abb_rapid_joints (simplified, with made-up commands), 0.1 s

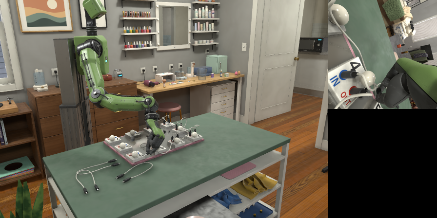R joints 19 43 67 -75 19, 452 -620 886, -42 -34 -84, 74 -67 -10, 0, tips 15 35 124, 16 56 126, 7 44 63, -10 42 56. Torso joints 765. Base. Camera 563 -1697 1415, -4 96 -29, 100 3 -2
MoveAbsJ [19.4,42.7,66.9,-75.1,18.7], v10, fine, tool0;
g_MoveTo 0.1;
Set_thumb [15.0,35.1,124.2];
Set_index [16.0,56.1,125.7];
Set_middle [6.8,44.2,62.8];
Set_ring [-10.0,42.1,56.3];
Set_torso [765.1];
Set_base [0.0,0.0,0.0];

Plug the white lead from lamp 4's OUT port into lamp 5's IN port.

MoveAbsJ [19.7,43.5,68.8,-77.8,18.1], v150, fine, tool0;
g_MoveTo 0.0;
Set_thumb [15.9,48.1,119.8];
Set_index [18.0,43.3,121.3];
Set_middle [6.8,44.2,62.6];
Set_ring [-10.0,42.2,56.2];
